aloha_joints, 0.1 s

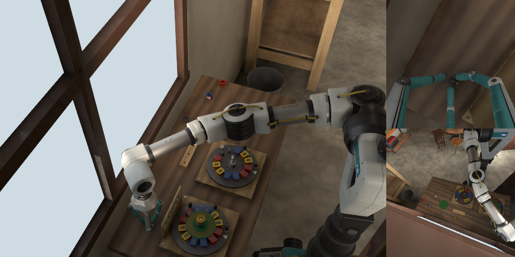R joints 81 -6 -83 30 -103 84 45, 674 100 19, 0 -1 -100, -99 16 0, 26, tips 0 -19 200, 17 10 199, -17 10 199. Torso joints 357. Base. Camera 386 757 1386, 12 -63 -77, -98 -18 0
[1.409, -0.098, -1.452, 0.527, -1.797, 1.470, 0.784, 0.15, 0.000, -0.019, 0.200, 0.017, 0.010, 0.199, -0.017, 0.010, 0.199, 0.357, 0.000, 0.000, 0.000]

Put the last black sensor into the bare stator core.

[1.401, -0.105, -1.454, 0.512, -1.800, 1.460, 0.777, 0.15, 0.000, -0.020, 0.199, 0.017, 0.010, 0.199, -0.016, 0.010, 0.199, 0.357, 0.000, 0.000, 0.000]
